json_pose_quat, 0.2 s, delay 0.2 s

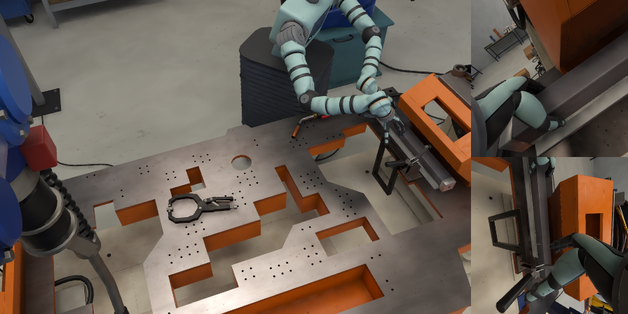R 673 -416 184, 39 -32 -87, 31 93 -20, 81, tips 13 -10 103, 17 89 104, 3 89 105. L 576 -122 31, 22 -16 -96, -65 -76 -3, 43, tips 13 -14 104, 17 -70 106, 3 -70 107. Base. Camera 818 -1708 1435, -39 54 -75, 85 52 -6
{"right": {"position": [0.673, -0.416, 0.184], "rotation": [0.220, 0.130, 0.957, -0.136], "gripper": 0.081, "thumb": [0.013, -0.010, 0.103], "index": [0.017, 0.089, 0.104], "middle": [0.003, 0.089, 0.105]}, "left": {"position": [0.576, -0.122, 0.031], "rotation": [0.034, 0.928, -0.347, 0.132], "gripper": 0.043, "thumb": [0.013, -0.014, 0.104], "index": [0.017, -0.070, 0.106], "middle": [0.003, -0.070, 0.107]}, "base": [0.000, 0.000, 0.000]}

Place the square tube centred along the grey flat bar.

{"right": {"position": [0.672, -0.416, 0.184], "middle": [0.003, 0.090, 0.105]}, "left": {"position": [0.574, -0.125, 0.032], "rotation": [0.026, 0.925, -0.355, 0.133], "gripper": 0.029, "thumb": [0.019, -0.056, 0.086], "index": [0.017, -0.041, 0.098], "middle": [0.004, -0.054, 0.102]}}
